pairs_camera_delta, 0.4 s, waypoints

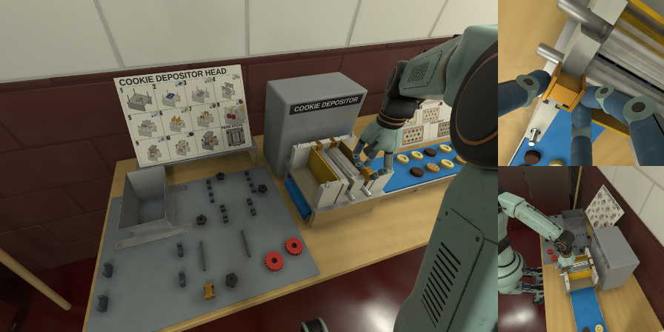R 341 1 623, 1 71 70, -28 -67 68, 18, tips 0 -37 147, 6 4 146, -6 4 146. Base. Camera 1437, 0 -71 -70

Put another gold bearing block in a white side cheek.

position x=+0 y=+10 z=+10 grip=-15 thumb thumb_x=+0 thumb_y=+9 thumb_z=-2 index index_x=-9 index_y=-6 index_z=-6 middle middle_x=+10 middle_y=-6 middle_z=-6 | base forward=+0 left=+0 turn_left=+0.0
